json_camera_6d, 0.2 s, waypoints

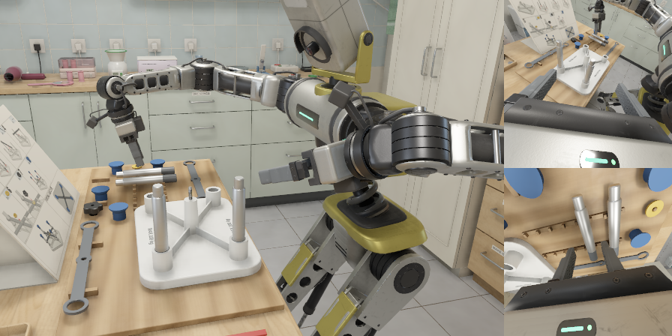R -316 -26 1206, 24 88 41, -26 -34 90, 47. L 67 -1 658, -61 13 78, 75 -22 62, 110. Base. Camera 507, 2 -94 -35
{"right": {"position": [-0.316, -0.026, 1.206], "rotation": [-0.935, 0.322, -0.149, -0.262, -0.345, 0.901], "gripper": 0.047}, "left": {"position": [0.067, -0.001, 0.658], "rotation": [-0.254, -0.966, -0.039, 0.753, -0.223, 0.620], "gripper": 0.110}, "base": [0.000, 0.000, 0.000]}

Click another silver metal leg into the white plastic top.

{"right": {"position": [-0.317, -0.022, 1.207], "rotation": [-0.935, 0.321, -0.150, -0.262, -0.344, 0.901], "gripper": 0.047}, "left": {"position": [0.067, -0.001, 0.658], "rotation": [-0.254, -0.966, -0.039, 0.753, -0.223, 0.619], "gripper": 0.110}, "base": [0.000, 0.000, 0.000]}
